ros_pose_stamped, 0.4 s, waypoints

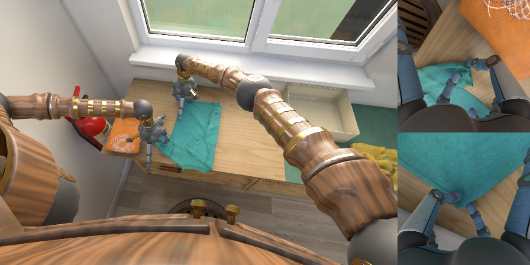R 747 197 862, 0 5 -100, 0 100 5, 25, tips 0 -22 179, 146 0 157, 0 23 179, -145 0 158. L 463 290 858, 0 0 -100, 0 100 0, 31, tips 0 25 179, 146 0 157, 0 -25 178, -146 0 157. Base. Camera 101 14 1710, 46 7 -88, 15 -99 0
right_pose: {position: {x: 0.7470, y: 0.1966, z: 0.8620}, orientation: {x: -0.001, y: 1.000, z: 0.026, w: 0.000}}
right_gripper: {position: 0.0248}
right_thumb: {thumb_x: 0.0000, thumb_y: -0.0218, thumb_z: 0.1792}
right_index: {index_x: 0.1460, index_y: 0.0000, index_z: 0.1573}
right_middle: {middle_x: 0.0004, middle_y: 0.0226, middle_z: 0.1792}
right_ring: {ring_x: -0.1454, ring_y: 0.0001, ring_z: 0.1578}
left_pose: {position: {x: 0.4635, y: 0.2902, z: 0.8585}, orientation: {x: 0.000, y: 1.000, z: -0.002, w: 0.000}}
left_gripper: {position: 0.0308}
left_thumb: {thumb_x: 0.0000, thumb_y: 0.0253, thumb_z: 0.1786}
left_index: {index_x: 0.1462, index_y: 0.0000, index_z: 0.1574}
left_middle: {middle_x: -0.0002, middle_y: -0.0250, middle_z: 0.1783}
left_ring: {ring_x: -0.1461, ring_y: 0.0000, ring_z: 0.1571}
base: {forward: 0.0000, left: 0.0000, turn_left: 0.000}

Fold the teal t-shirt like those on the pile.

right_pose: {position: {x: 0.7468, y: 0.1920, z: 0.8611}, orientation: {x: -0.001, y: 1.000, z: 0.026, w: 0.000}}
right_gripper: {position: 0.0073}
right_thumb: {thumb_x: 0.0000, thumb_y: -0.0124, thumb_z: 0.1793}
right_index: {index_x: 0.1448, index_y: 0.0001, index_z: 0.1588}
right_middle: {middle_x: 0.0004, middle_y: 0.0136, middle_z: 0.1792}
right_ring: {ring_x: -0.1457, ring_y: 0.0001, ring_z: 0.1575}
left_pose: {position: {x: 0.4635, y: 0.2870, z: 0.8562}, orientation: {x: 0.000, y: 1.000, z: 0.001, w: 0.000}}
left_gripper: {position: 0.0178}
left_thumb: {thumb_x: 0.0000, thumb_y: 0.0189, thumb_z: 0.1791}
left_index: {index_x: 0.1462, index_y: 0.0000, index_z: 0.1576}
left_middle: {middle_x: -0.0004, middle_y: -0.0179, middle_z: 0.1791}
left_ring: {ring_x: -0.1460, ring_y: 0.0000, ring_z: 0.1577}
base: {forward: 0.0000, left: 0.0001, turn_left: 0.000}
